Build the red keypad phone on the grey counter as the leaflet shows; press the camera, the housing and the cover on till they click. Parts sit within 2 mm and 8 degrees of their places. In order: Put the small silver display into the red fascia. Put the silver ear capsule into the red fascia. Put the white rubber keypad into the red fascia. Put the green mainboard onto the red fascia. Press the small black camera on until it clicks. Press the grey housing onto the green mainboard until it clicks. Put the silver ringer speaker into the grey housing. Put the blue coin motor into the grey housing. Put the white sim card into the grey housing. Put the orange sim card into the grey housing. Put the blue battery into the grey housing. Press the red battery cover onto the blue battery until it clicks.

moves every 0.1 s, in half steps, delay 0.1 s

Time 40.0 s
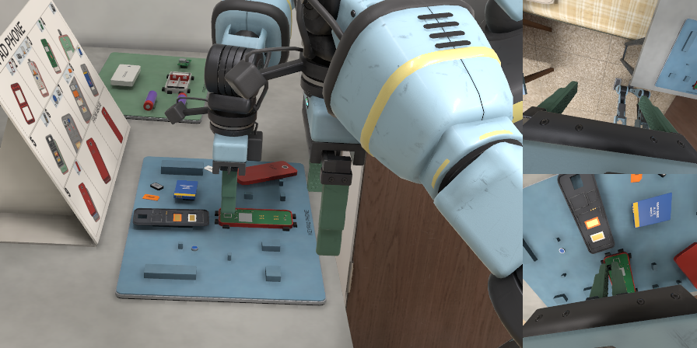C527 R497660540500600499498501600008e522584611 L523602431501600501497500600110e561580373

R500504506
hold
R500502500500500500500
hold
R500500500
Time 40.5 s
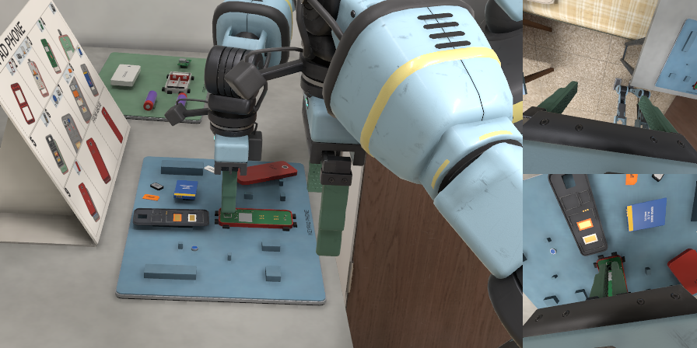C527 R497660541500600500496500600008e522584611 L523602431501600500497500600110e561580373

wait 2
R500506500
R500512500
R500512500
R500508500
R500506500
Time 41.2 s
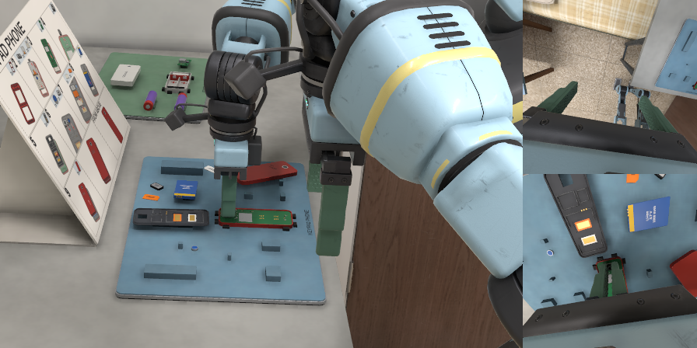C527 R497663541500600500496500600008e522586611 L523602431501600500497500600110e561580373

R500506500e500494498
R500506500
R500506500
R500506500500500498500
L498500500
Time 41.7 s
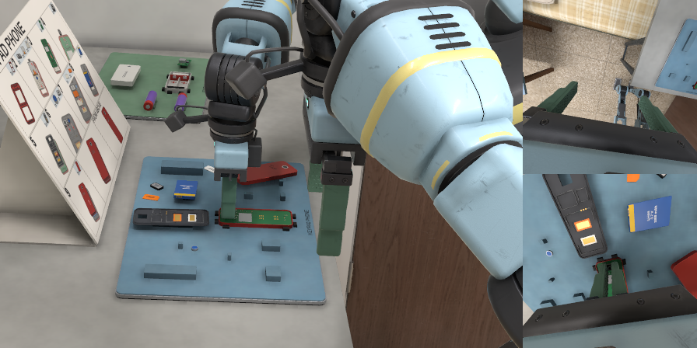C527 R497663541500600500496500600008e522585610 L523602431501600500497500600110e561580373

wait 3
R500502500
R500498500
R500496500
hold
R500498500
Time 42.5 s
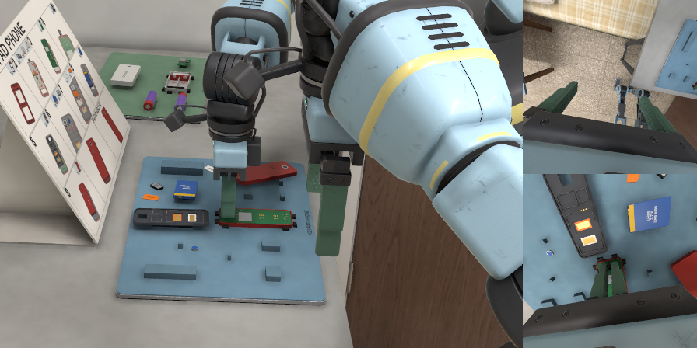C527 R497662541501600500496500600008e522585610 L523602431501600500497500600110e561580373

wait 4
R500502500
R500504500
hold
R500502500500500500504
hold
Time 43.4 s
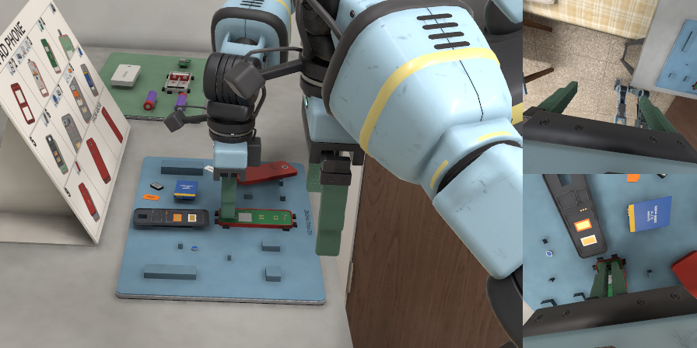C527 R497663541501600500496500600012e522585610 L523602431501600500497500600110e561580373

hold
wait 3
R500492500
R498484500
R492478498
R484478494498498500500
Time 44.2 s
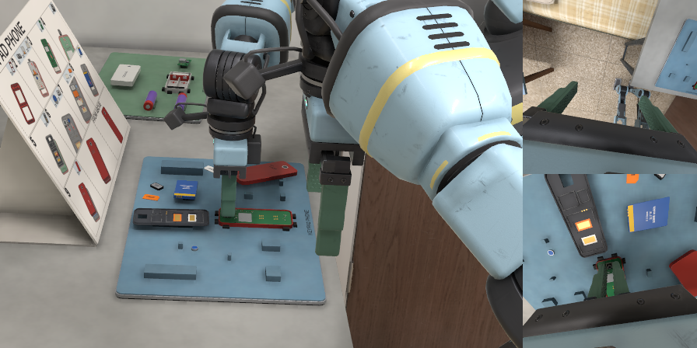C527 R497661541501600500496500600012e522584610 L523602431501600500497500600110e561580373

R466484489
R450492484500498500540
R439496482502496500540
R433496480500496500540
R445498482500496500528
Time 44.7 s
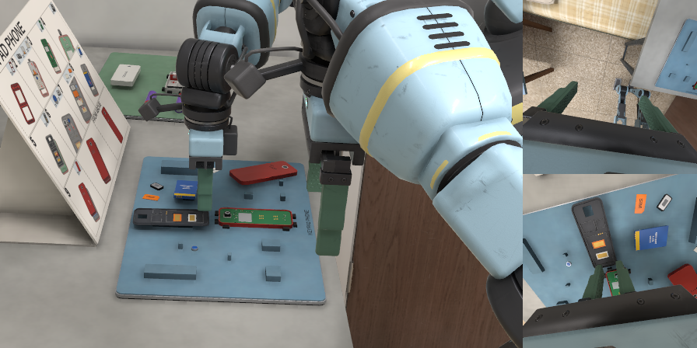C527 R484657537501600500494501600038e518585603 L523602431501600500497500600110e561580373

R460498487
R474496493
R486498498
hold
hold
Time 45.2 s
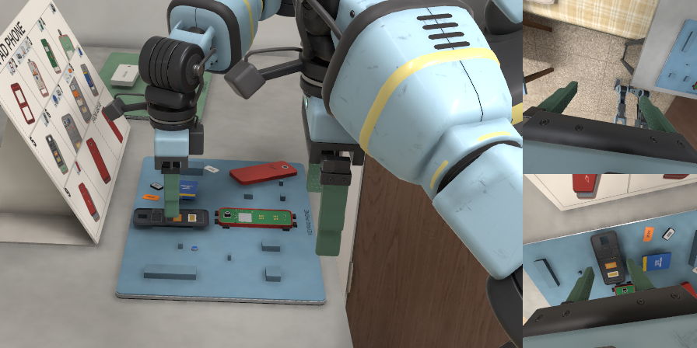C527 R476657535501600500492501600059e516586598 L523602431501600500497500600110e561580373

hold
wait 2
R500512500500500502496
R502522500
R502522500
R500516500e498502498
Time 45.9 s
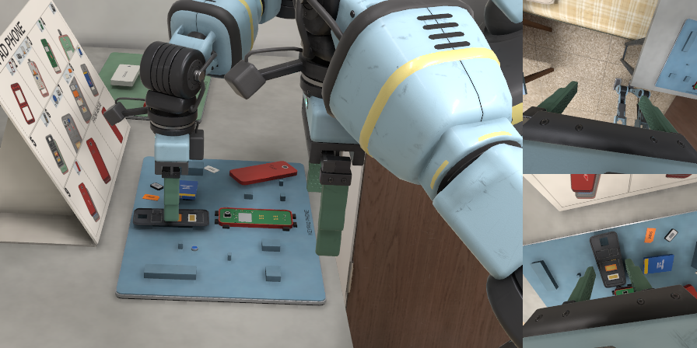C527 R476660535500600500492500600055e516588599 L523602431501600500497500600110e561580373

R500510500e500498498
R500506500
hold
hold
R500500498500498500491
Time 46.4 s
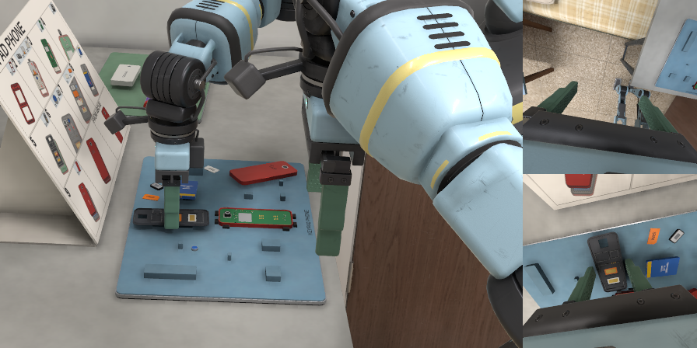C527 R476662535500600500492500600055e516588598 L523602431501600500497500600110e561580373

hold
R500500500
hold
R500500500500500500493
hold
